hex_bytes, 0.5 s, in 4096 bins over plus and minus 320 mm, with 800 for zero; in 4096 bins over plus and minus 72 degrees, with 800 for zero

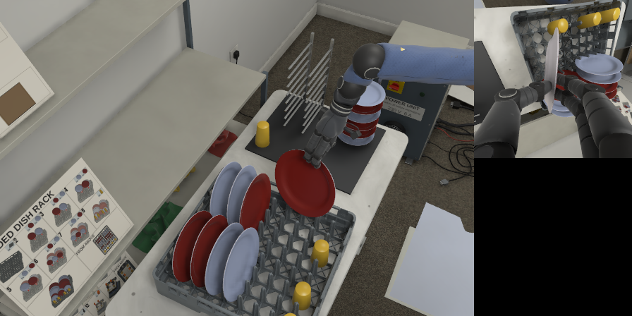R 226 1138 991, -29 94 -19, -61 -34 -72, 0, tips 0 -12 173, 15 8 177, -15 6 178. Base. Camera 2219, -1 75 66, 100 1 0

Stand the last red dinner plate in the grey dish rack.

7AB9088518238D94A1FFF8008008008007F87F98007F77F9800800800
